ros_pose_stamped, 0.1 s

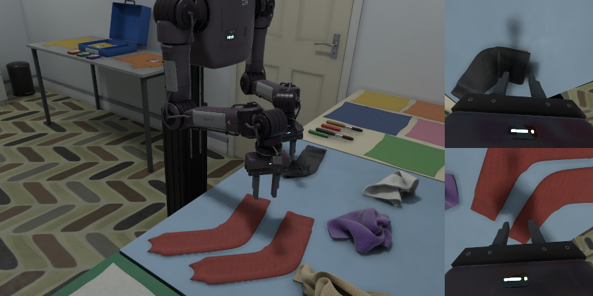R 448 -287 872, 0 0 -100, -66 -75 0, 41. L 359 -3 837, 6 7 -100, -62 -78 -9, 42. Base. Camera 855 -1029 1425, -54 72 -45, 79 61 2
right_pose: {position: {x: 0.4484, y: -0.2866, z: 0.8722}, orientation: {x: -0.937, y: 0.350, z: 0.000, w: 0.002}}
right_gripper: {position: 0.0412}
left_pose: {position: {x: 0.3591, y: -0.0034, z: 0.8366}, orientation: {x: -0.944, y: 0.328, z: -0.016, w: 0.040}}
left_gripper: {position: 0.0422}
base: {forward: 0.0000, left: 0.0000, turn_left: 0.000}

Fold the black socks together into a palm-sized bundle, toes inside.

right_pose: {position: {x: 0.4494, y: -0.2895, z: 0.8723}, orientation: {x: -0.936, y: 0.351, z: -0.001, w: 0.001}}
left_pose: {position: {x: 0.3581, y: -0.0074, z: 0.8151}, orientation: {x: -0.936, y: 0.348, z: -0.016, w: 0.040}}
base: {forward: 0.0000, left: -0.0001, turn_left: 0.000}
